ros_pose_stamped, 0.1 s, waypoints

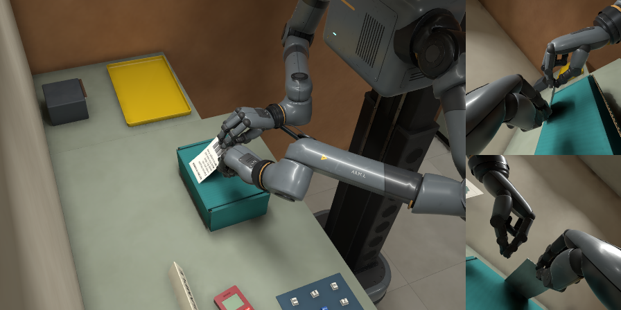R 453 -6 159, 82 -1 -57, 57 7 82, 0, tips 17 41 122, 24 52 124, 6 50 124, -14 43 56. L 475 74 145, 16 -42 -89, -31 84 -45, 0, tips 16 -49 121, 24 -53 125, 6 -49 124, -14 -43 57. Base. Camera 837 774 979, -33 -63 -70, -91 42 5
right_pose: {position: {x: 0.4528, y: -0.0062, z: 0.1593}, orientation: {x: 0.605, y: 0.649, z: 0.312, w: 0.340}}
right_gripper: {position: 0.0000}
right_thumb: {thumb_x: 0.0167, thumb_y: 0.0411, thumb_z: 0.1216}
right_index: {index_x: 0.0239, index_y: 0.0519, index_z: 0.1240}
right_middle: {middle_x: 0.0056, middle_y: 0.0504, middle_z: 0.1236}
right_ring: {ring_x: -0.0136, ring_y: 0.0433, ring_z: 0.0562}
left_pose: {position: {x: 0.4753, y: 0.0738, z: 0.1448}, orientation: {x: -0.170, y: 0.958, z: -0.229, w: 0.043}}
left_gripper: {position: 0.0000}
left_thumb: {thumb_x: 0.0161, thumb_y: -0.0489, thumb_z: 0.1208}
left_index: {index_x: 0.0240, index_y: -0.0533, index_z: 0.1252}
left_middle: {middle_x: 0.0056, middle_y: -0.0488, middle_z: 0.1235}
left_ring: {ring_x: -0.0135, ring_y: -0.0426, ring_z: 0.0569}
base: {forward: 0.0000, left: 0.0000, turn_left: 0.000}

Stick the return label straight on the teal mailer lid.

right_pose: {position: {x: 0.4333, y: -0.0052, z: 0.1342}, orientation: {x: 0.620, y: 0.634, z: 0.320, w: 0.333}}
right_gripper: {position: 0.0005}
right_thumb: {thumb_x: 0.0226, thumb_y: 0.0713, thumb_z: 0.1055}
right_index: {index_x: 0.0219, index_y: 0.0290, index_z: 0.1111}
right_middle: {middle_x: 0.0056, middle_y: 0.0325, middle_z: 0.1117}
right_ring: {ring_x: -0.0135, ring_y: 0.0434, ring_z: 0.0561}
left_pose: {position: {x: 0.4857, y: 0.0330, z: 0.1374}, orientation: {x: -0.139, y: 0.965, z: -0.221, w: 0.035}}
left_thumb: {thumb_x: 0.0221, thumb_y: -0.0750, thumb_z: 0.1057}
left_index: {index_x: 0.0220, index_y: -0.0328, index_z: 0.1152}
left_middle: {middle_x: 0.0056, middle_y: -0.0344, middle_z: 0.1141}
left_ring: {ring_x: -0.0134, ring_y: -0.0427, ring_z: 0.0578}
base: {forward: -0.0002, left: 0.0000, turn_left: 0.000}
